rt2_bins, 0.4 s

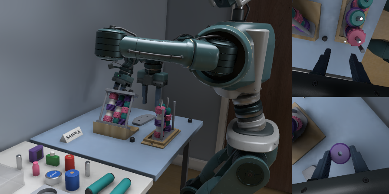R 566 -138 106, 22 37 -90, 86 -52 0, 40. L 312 55 175, 2 1 -100, -100 8 -2, 41. Base. Camera -58 1092 510, 34 -90 -28, -93 -36 4

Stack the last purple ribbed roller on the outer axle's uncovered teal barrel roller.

0 65 146 160 128 128 159 193 149 153 126 127 128 128 169 128 128 128
